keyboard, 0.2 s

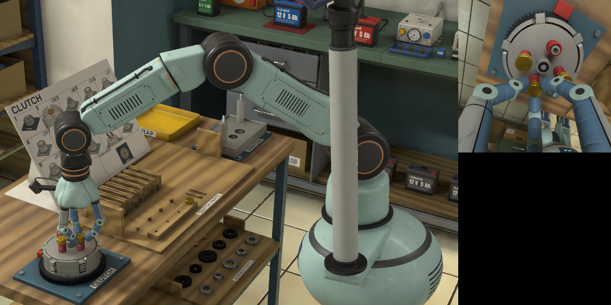R -302 939 1414, 0 100 0, 56 0 83, 19, tips 0 -17 147, 14 9 147, -15 9 146. Base. Camera 1049, 1 46 89, 100 -3 0

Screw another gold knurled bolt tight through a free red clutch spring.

> r4 q24 z6 thumb 0 -3 0 index 2 1 0 middle -1 1 0
